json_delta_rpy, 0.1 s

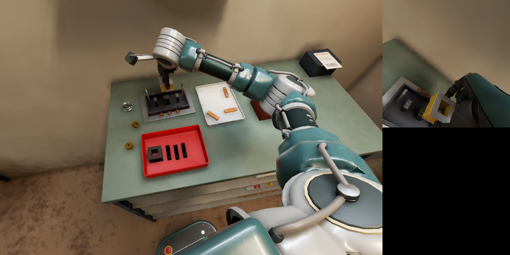R 617 -152 139, -1 0 -100, 98 -19 -1, 27, tips 15 17 124, 16 74 126, 6 44 63, -10 42 56, -22 41 51. Base. Head -24 57. Camera 118 -31 604, 49 -22 -84, -41 -91 0

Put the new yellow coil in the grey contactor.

{"arm": {"position": {"x": -0.7, "y": 1.5, "z": -12.0}, "grip": 0.13}}
